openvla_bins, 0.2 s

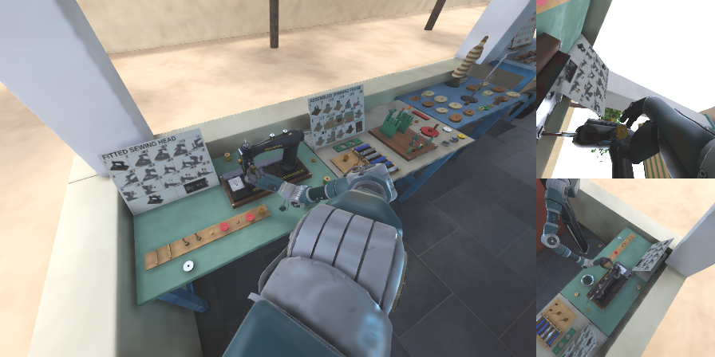R -56 -36 823, -48 -69 54, -80 10 -59, 34, tips 14 22 124, 24 71 125, 6 71 125, -10 40 61, -22 40 56. Base. Head -57 50. Camera 795, 0 -64 -77

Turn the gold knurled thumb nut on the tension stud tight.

127 127 129 158 175 90 93 128 128 128 128 128 128 128 128 128 128 128 129 128 128 128 128 128 128 128 128
